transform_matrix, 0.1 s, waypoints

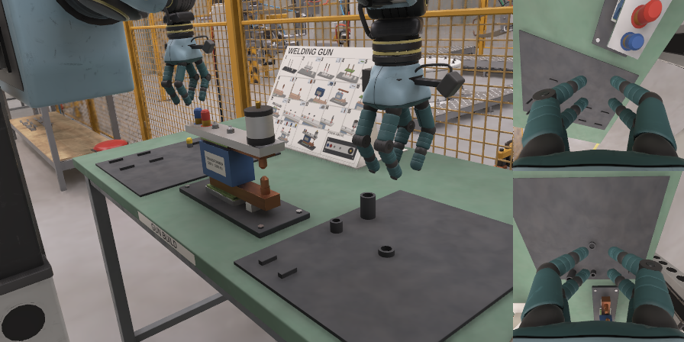R 360 -385 165, 0 0 -100, -100 0 0, 26, tips 19 -21 131, 19 21 131, -19 21 131, -19 -21 131. L 354 206 197, 0 0 -100, -94 -34 1, 31, tips 19 24 131, 19 -24 131, -19 -24 131, -19 23 131. Base. Camera -129 -778 381, 52 79 -33, 81 -58 -9
right matrix: -0.004 -1.000 0.004 0.360 -1.000 0.004 0.005 -0.385 -0.005 -0.004 -1.000 0.165; gripper: 0.026; thumb: 0.019 -0.021 0.131; index: 0.019 0.021 0.131; middle: -0.019 0.021 0.131; ring: -0.019 -0.021 0.131
left matrix: 0.339 -0.941 -0.005 0.354 -0.941 -0.339 -0.003 0.206 0.001 0.006 -1.000 0.197; gripper: 0.031; thumb: 0.019 0.024 0.131; index: 0.019 -0.024 0.131; middle: -0.019 -0.024 0.131; ring: -0.019 0.023 0.131
base: 0.000 0.000 0.000

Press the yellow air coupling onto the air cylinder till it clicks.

right matrix: -0.001 -1.000 0.003 0.360 -1.000 0.001 0.005 -0.384 -0.005 -0.003 -1.000 0.166; index: 0.019 0.022 0.131
left matrix: 0.697 -0.717 0.005 0.375 -0.717 -0.697 0.001 0.279 0.003 -0.004 -1.000 0.160; index: 0.019 -0.023 0.131
